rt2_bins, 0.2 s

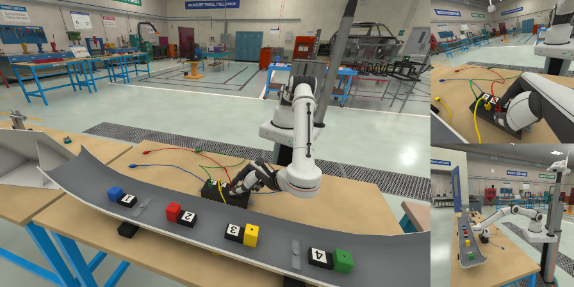R 700 63 63, 35 -57 -74, -86 -52 0, 3, tips 22 49 177, 24 85 179, 10 64 89, -14 61 79, -31 59 72. Base. Camera 1200 372 580, -68 -55 -48, -63 77 2

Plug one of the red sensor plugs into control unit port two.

0 128 126 133 128 128 128 243 128 126 128 127 130 128 128 128 128 128 128 128 128 128 128 128 128 128
